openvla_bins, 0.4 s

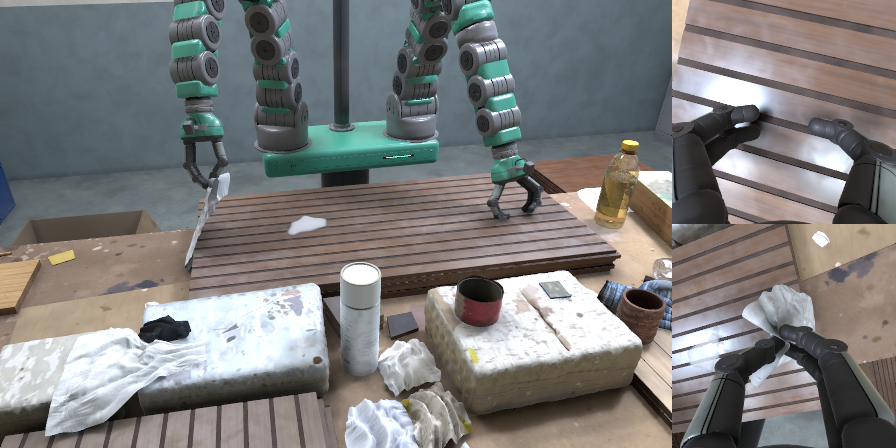R -287 -96 1145, 7 98 16, -100 6 7, 0, tips 0 -7 145, 12 3 146, -12 4 147. L 447 -20 1263, 25 96 13, -92 28 -28, 48, tips 0 33 129, 12 -32 131, -12 -32 131. Camera 661, -1 -87 -49

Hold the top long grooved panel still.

175 162 159 127 110 106 0 128 128 128 128 128 128 128 128 128 128 128 128 128 128 128 98 128 128 128 128 128 128 128 128 128
